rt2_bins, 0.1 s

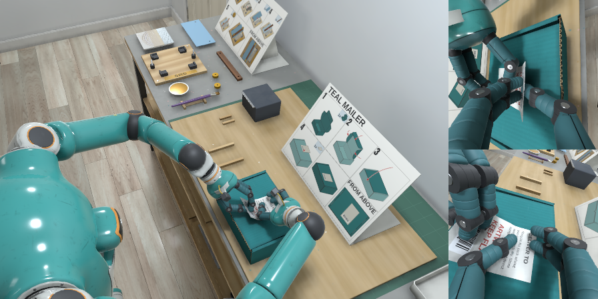R 608 -9 105, -2 80 -59, 95 21 25, 18, tips 0 -17 145, 12 19 147, -12 16 146. L 539 -10 120, 52 -42 -75, -82 1 -57, 0, tips 0 6 145, 12 -7 146, -12 -9 147. Base. Camera 211 -592 1091, 27 62 -74, 92 -40 0

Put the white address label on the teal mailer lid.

0 128 128 128 128 128 128 204 128 128 128 128 128 128 128 128 128 128 128 128 128 128 128 252 128 129 128 128 126 128 128 126 128 128 128 128
